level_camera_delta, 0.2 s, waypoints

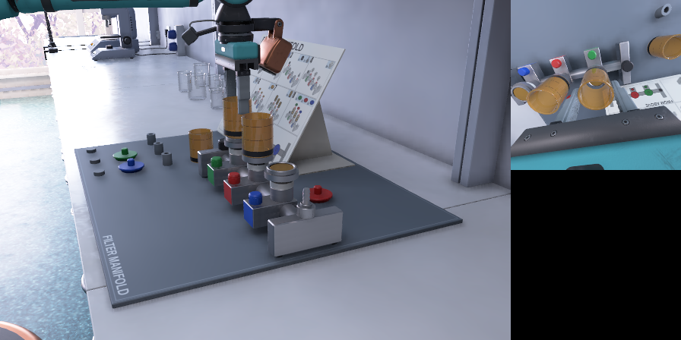R -39 210 939, 0 100 0, -39 0 92, 56. Base. Camera 391, -1 35 94, 100 2 0

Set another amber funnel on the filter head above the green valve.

R500502501500500500490 B500500500
